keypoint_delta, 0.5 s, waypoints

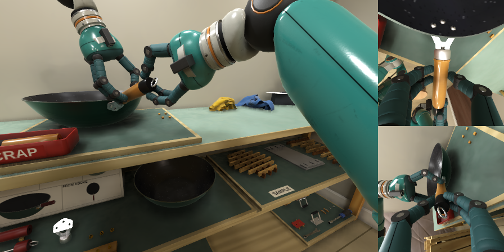R -80 9 332, -76 33 56, 41 91 3, 20, tips 0 -19 145, 12 13 145, -12 22 147. L -152 35 383, 40 92 0, 54 -24 81, 25, tips 0 21 145, 12 -21 147, -12 -21 147. Base. Camera 942, 0 30 95, 100 0 0

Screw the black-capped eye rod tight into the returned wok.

R503497495486467498515533501t500482500i500522501m500512499 L498492500515492525485507478t500513500i500485499m500486499 B500500500
